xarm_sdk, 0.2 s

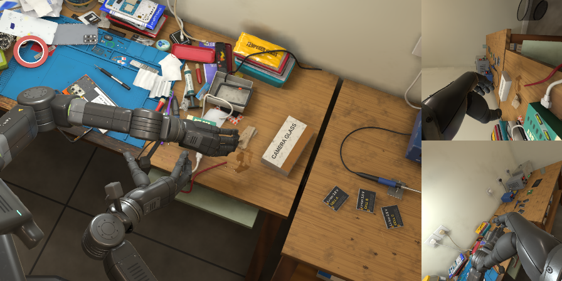R 454 85 373, 31 89 -33, 93 -35 -8, 96, tips 15 -12 123, 21 106 124, 4 106 125, -13 107 122, -28 104 102. L 663 192 109, 71 28 -64, -46 88 -14, 48, tips 15 -15 125, 21 -78 126, 4 -79 126, -13 -79 122, -28 -81 109. Camera 253 -502 1685, 22 40 -89, 92 -40 5
right.set_servo_cartesian([454.0, 85.0, 373.3, -166.5, -70.4, 56.4])
right.set_gripper_position(850)
right.move_thumb(14.9, -12.0, 123.1)
right.move_index(21.1, 105.6, 124.2)
right.move_middle(3.9, 106.3, 125.3)
right.move_ring(-12.6, 106.7, 121.6)
right.move_little(-28.2, 104.3, 102.2)
left.set_servo_cartesian([663.1, 192.3, 109.2, -168.0, 48.9, -143.1])
left.set_gripper_position(429)
left.move_thumb(15.0, -15.1, 124.8)
left.move_index(21.1, -78.1, 125.7)
left.move_middle(3.7, -78.9, 125.6)
left.move_ring(-12.5, -79.0, 121.6)
left.move_little(-27.6, -81.1, 109.4)

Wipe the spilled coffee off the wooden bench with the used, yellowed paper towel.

right.set_servo_cartesian([454.5, 85.0, 373.2, -166.4, -70.5, 56.3])
left.set_servo_cartesian([656.0, 189.2, 114.3, -167.1, 50.9, -142.4])
left.set_gripper_position(491)
left.move_thumb(15.1, -11.6, 124.8)
left.move_index(21.1, -82.1, 125.7)
left.move_middle(3.7, -82.3, 125.6)
left.move_ring(-12.5, -82.6, 121.6)
left.move_little(-27.6, -84.7, 109.4)
